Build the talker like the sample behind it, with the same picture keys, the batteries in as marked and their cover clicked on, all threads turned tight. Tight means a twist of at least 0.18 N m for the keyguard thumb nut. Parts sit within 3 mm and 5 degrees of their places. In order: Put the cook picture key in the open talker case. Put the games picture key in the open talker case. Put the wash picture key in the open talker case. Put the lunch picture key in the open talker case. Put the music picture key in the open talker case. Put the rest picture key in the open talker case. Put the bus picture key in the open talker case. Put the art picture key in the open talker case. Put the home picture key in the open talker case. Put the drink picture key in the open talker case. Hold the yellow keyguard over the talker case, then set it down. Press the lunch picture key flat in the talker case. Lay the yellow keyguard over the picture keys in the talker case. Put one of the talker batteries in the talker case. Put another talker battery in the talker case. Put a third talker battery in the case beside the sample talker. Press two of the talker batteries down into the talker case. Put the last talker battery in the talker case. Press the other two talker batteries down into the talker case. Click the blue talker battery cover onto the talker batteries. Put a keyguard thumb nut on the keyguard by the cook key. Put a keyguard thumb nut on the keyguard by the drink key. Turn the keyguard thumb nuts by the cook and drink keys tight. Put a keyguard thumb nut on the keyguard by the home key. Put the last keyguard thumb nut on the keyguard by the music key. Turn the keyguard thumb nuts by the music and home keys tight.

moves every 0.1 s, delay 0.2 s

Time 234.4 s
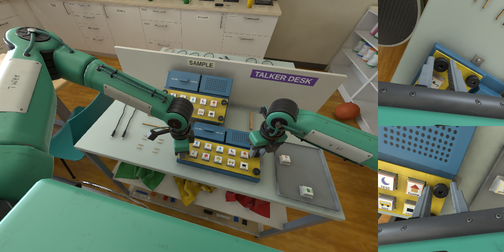C550 R562633323500600500598500519033e637583269 L489632324500600500490500600024e405544342

hold
hold
hold
hold
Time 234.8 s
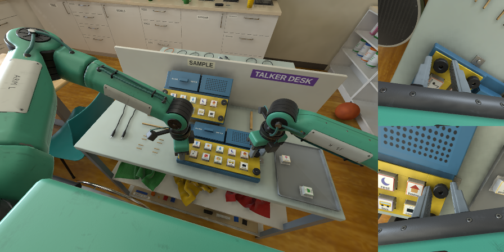C550 R562633323500600500598500519033e637583269 L489633324500600500490500600032e405544342

L501499500500496500500
L501499500500478500500e502499501
L500499499500458500500
L500500499500447500500
L500500499500445500500e500506500
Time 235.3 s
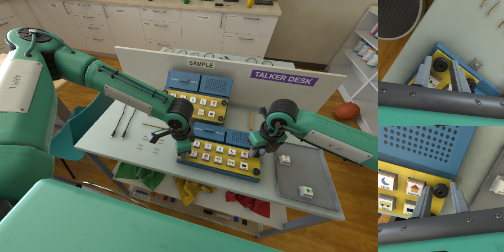C550 R562633323500600500598500519033e637583269 L489633324500600500460500592032e405545342

L499499499501445500500
L499499499501445500500
L500500499500445500500e498504501
L500500499500445500500
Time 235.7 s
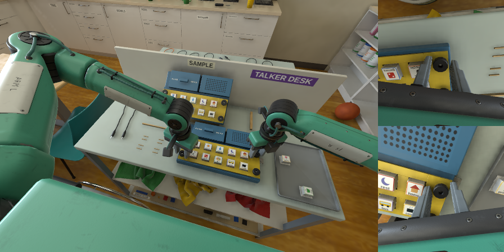C550 R562633323500600500598500519033e637583269 L489633324500600500406500534032e404547342

L500499499500445500500
L499500499500445500500e500505499
L500499500500446500500
L500499499500446500500
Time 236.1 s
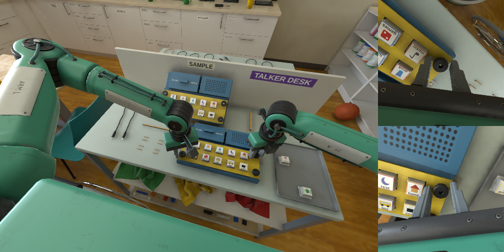C550 R562633323500600500598500519033e637584269 L489633324500600500410500456032e403549342

L500498499500445500500e498504501
L499500499499445500500
L500500499500445500500
L500501499500445500500e499505500
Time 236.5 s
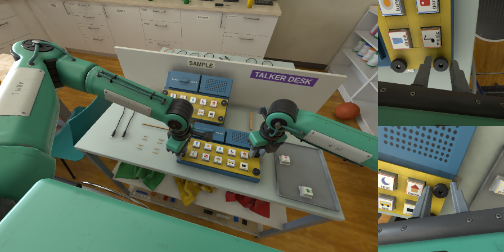C550 R562634323500600500598500519033e637584269 L489634324500600500469500405032e403552342

L500499499500445500500
L500499499500445500500
L500499499500445500500e499505500
L499499499500446500500
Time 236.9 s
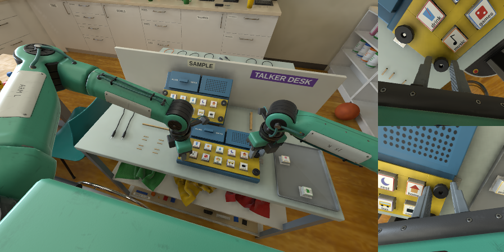C550 R562634323500600500598500519033e637584269 L489633324500600500548500412032e402554342

L500499499500446500500
L500499499499445500500e498507500
Re500501500 L500500499499445500500
L499500499500445500500e499506500
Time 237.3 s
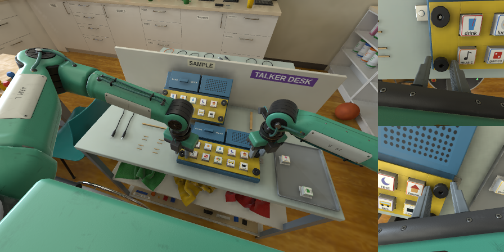C550 R562634323500600500598500519033e637584269 L489634324500600500596500473032e401557342

L499500499500445500500
L500498500500449500500e500502500
L500500499500468500500
L500499499500488500500
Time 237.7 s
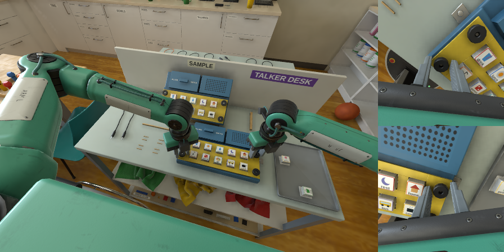C550 R562633323500600500598500519033e637584269 L489633324500600500587500549032e401558341

hold
hold
R499499499500500500476 L500499499500500500477
hold
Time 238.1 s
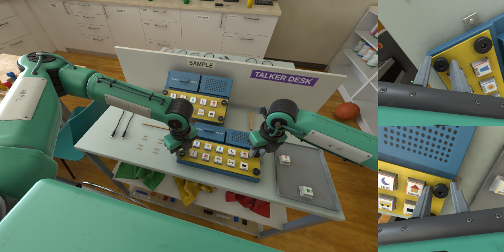C550 R562633323500600500598500519033e637583269 L489633324500600500581500558032e401558341

R500499499
hold
R500499499500504500500 L499499499501504500500
R500499499500523500500 L499499499501523500500
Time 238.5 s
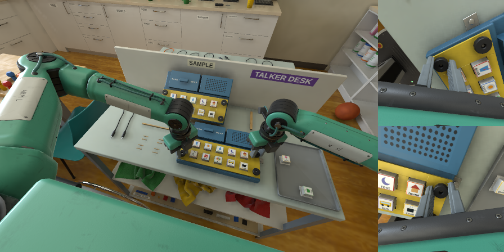C550 R562633323500600500598500519024e637583269 L489633324500600500581500559024e401558341

R500499499500544500500 L499499499500544500500
R500499499500555499500e499505499 L499499499500555500500e502494501
R500499499500557499500e497509499 L499499499500557500500
R499499499500557499500 L499499499500557500500
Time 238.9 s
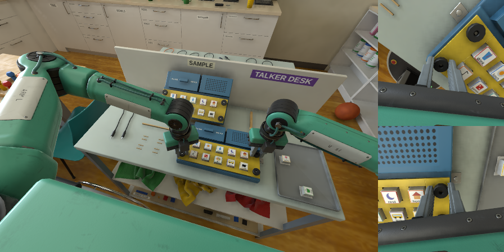C550 R562633323500600500594500466024e637585268 L489633324500600500600500509024e401557342

R499499499500557499500 L499499499500557500500
R499499500500557499500 L499499499500557500500e502493501
R499499500500557499500 L499499499500557499500
R499499500500557500500e495513500 L499499499500557499500
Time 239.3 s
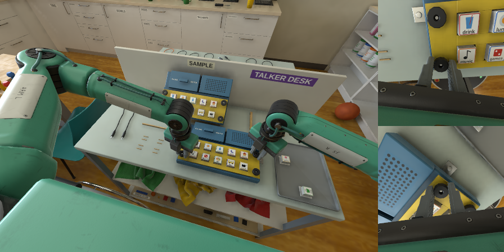C550 R562634323500600500538500408024e635590267 L489634324500600500574500432024e402555342

R499499500500557500500 L499499499500557500500e502495500
R499499500500557500500 L499499499500557500500
R499499500500557500500e499498501 L499499499500557500500e503493501
R499499500499557500500 L499499499500557500500
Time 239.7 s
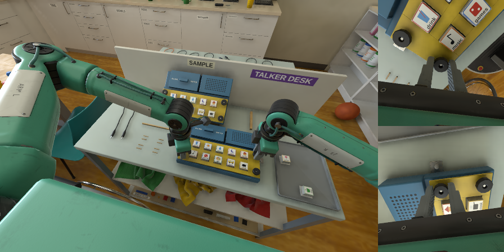C550 R562632323500600500457500410024e634594267 L489632324500600500499500400024e402551342

R499499500499557500500 L499499499500557500500
R499499500500557499500e500497502 L499499499500557500500e502494500
R499499500500557499500 L499499499500557500500
R499499501500557500500e499501501 L499499499500557500500
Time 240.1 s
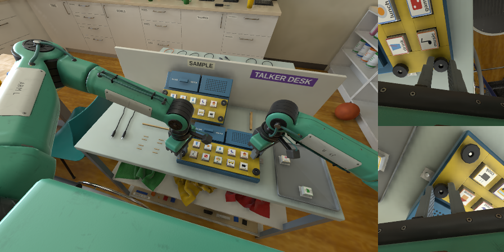C550 R562633323500600500404500471024e634595267 L490633324500600500425500433024e403550342

R499499501500557499500e501499501 L499499499500557499500
R500499501500557499500e501496502 L499499499500557499500
R500498501500557499500 L499499499500557499500
R500498500500557499500e498504500 L499499499500557499500e501494500
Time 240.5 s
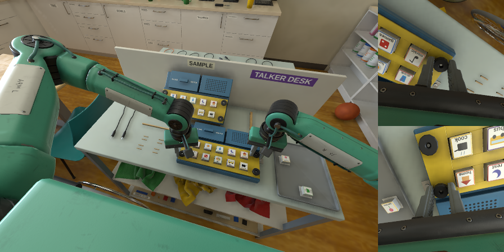C550 R562633323500600500414500552024e634594267 L489633324500600500401500511024e404548342

R500498500500557499500e500496502 L499499499500558499500
R500498500500557499500 L499499499500557499500
R500498500500553499500 L499499499500553500500
R500498500500534499500 L499499499500534500500
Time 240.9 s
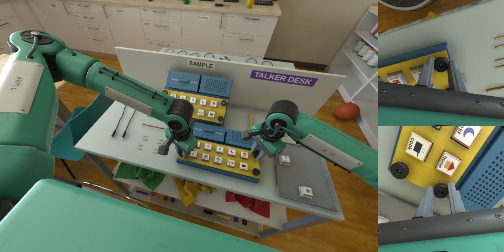C550 R562633323499600500481500598024e634595266 L489633324500600500441500581024e405545342

L499499499500513500500
hold
hold
R500498500500500499510 L499499499500500500510
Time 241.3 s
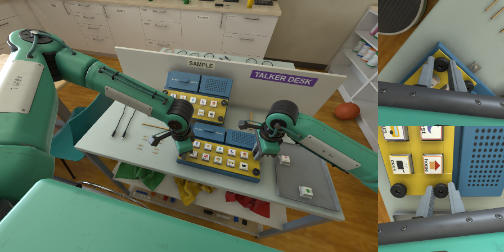C550 R562633323500600500511500599024e634597266 L490633324500600500469500595024e405545342

R500498500500500499508 L499499499500500500508
hold
hold
R500500499499496500500 L500499500500496500500
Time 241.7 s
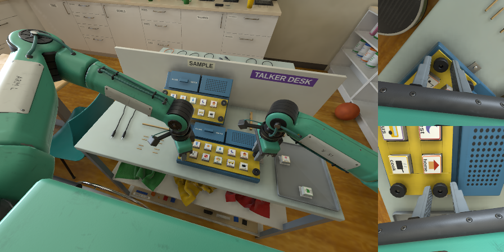C550 R562633323500600500511500599032e634596266 L489633324500600500469500595032e405545342

R500500499500477500500 L500499500500480500500e501500500
R499499499500457501500 L500499499500462500500
R500498499500448501500e504487503 L500499499500452500500
R500499499500446500500 L499499499500450500500
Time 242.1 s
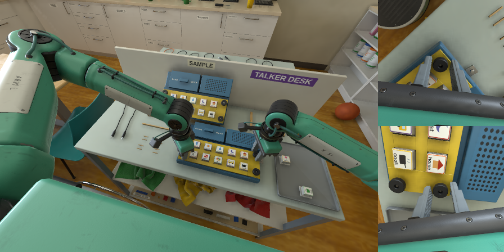C550 R562633323500600500479500598032e634594267 L489633324500600500443500582032e405545342

R500499499501445500500 L499500499500451500500e500503500
R499499499501445501500 L500499499500451500500
R500499499500445501500 L500499499500451500500
R500499499500445500500 L500499499500451500500
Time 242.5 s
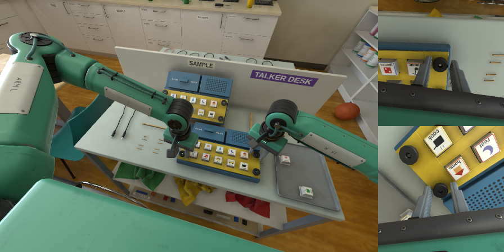C550 R562633323500600500415500553032e636590267 L489633324500600500403500524032e404547342

R500499499500445500500 L500499499500451500500e501504500
R500499499500445501500 L499500499500450501500
R500500499500446501500 L500500499500450501500
R499499500501446501500e502489503 L500499499500451500500e499504501
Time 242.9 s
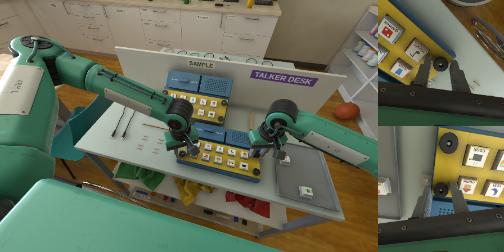C550 R562633323500600499403500475032e637586268 L489633324500600500411500453032e404549342

R499499499501445500500 L500499499500451500500
R500498499500445500500 L499499499500451500500
R500499499500445501500 L499499499500451500500e498504500
R500499500500445501500 L500499499500451500500
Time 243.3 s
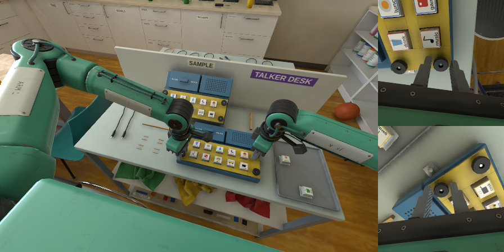C550 R562633323501600500450500413032e637582269 L489633324500600500464500407032e403551342

R500500499500445500500 L500500499500451500500
R500500499500446500500 L500500499500451500500e500506499
R499499499500445501500e502494502 L500499499500450500500
R500498499500445501500 L500499499500451500500
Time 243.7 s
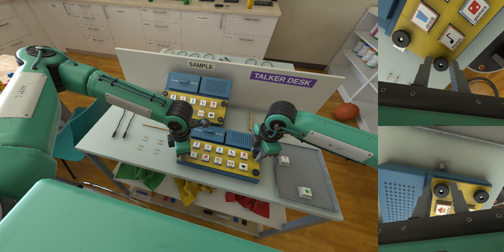C550 R562633323500600500528500404032e638579270 L489633324500600500535500406032e402553342

R500497499501445501500 L500498499500451500500
R500500499500446500500 L499500499500451500500
R500500499500445500500 L500499500500450500500e498505500
R499500499500445500500 L500500499500450500500
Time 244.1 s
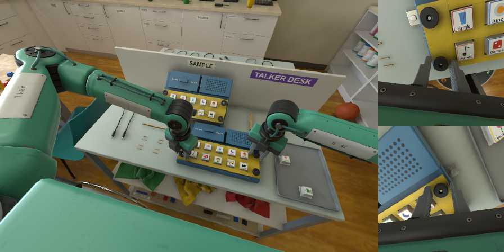C550 R562633323500600500589500454032e638576270 L489633324500600500588500453032e402555342

R499499499500445501500 L500500499500451500500
R500499499500449501500 L499500499500455500500e499506500
R500499499500468500500 L499499499500471500500
R500499499500488500500 L500499499500489500500
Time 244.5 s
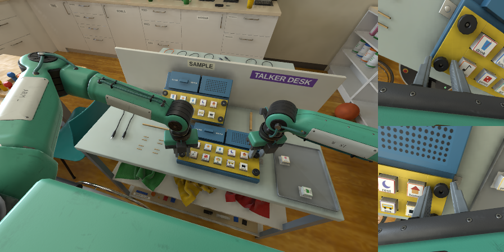C550 R562634323500600500595500530032e639574270 L489634324500600500598500522032e401558342

hold
hold
R500499499501500500477 L500499499500500500477
hold
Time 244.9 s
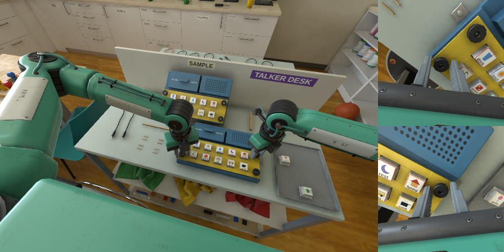C550 R562633323500600499591500540032e639573270 L489633324500600500595500532032e401558342

R499499499
hold
R500499500500504500500 L499499499500504500500
R500499500500524499500 L499499499500523500500
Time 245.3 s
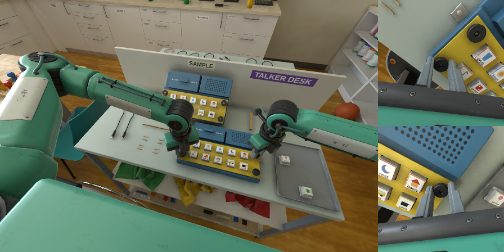C550 R562633323500600500591500541024e639573270 L490633324500600500595500532024e401558342

R500499500500545499500 L499499499500544500500e502495500
R500499500500555499500e500504500 L499499499500555500500
R500499500500557499500 L499499499500557500500
R500499500500558499500 L499499499500557500500
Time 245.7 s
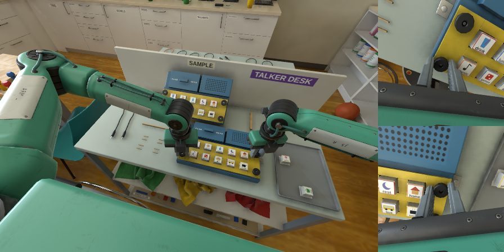C550 R562633323500600500599500489024e638574270 L489633324500600500598500479024e402555342

R500499500500558499500 L499499499500557500500e502494500
R500499500500557499500e498508500 L499499499500557500500
R500499500500557499500 L499499499500557500500
R500499500500557499500 L499499499500557500500
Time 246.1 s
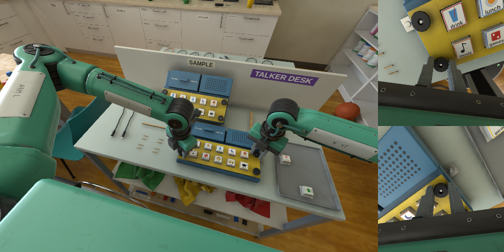C550 R562632323499600500558500418024e638577270 L489632324500600500550500413024e402551342

R500499500500557499500 L499499499500557500500
R500499500499557499500 L499499499500557500500
R500499500499557499500 L499499499500557500500e503495500
R500499500499558499500e498507500 L499499499500557500500
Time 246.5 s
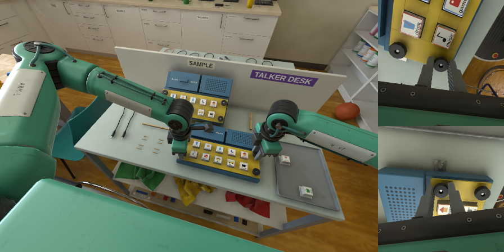C550 R562633323500600500479500402024e638581269 L489633324500600500469500405024e403551342

R500499500500558499500 L499499499500557500500
R500499500500557499500 L499499499500557500500
R500499500500557499500 L499499499500557500500e502495500
R500499500500557499500 L499499499500557500500
